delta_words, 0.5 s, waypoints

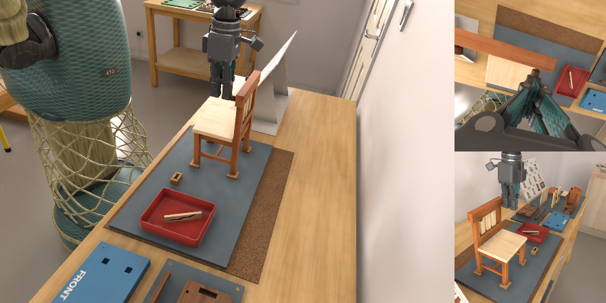R 13 341 680, 0 100 1, -34 1 -94, 0. Camera 612, 5 61 79, 100 -8 0

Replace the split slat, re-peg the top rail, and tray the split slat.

R right 7 near 2
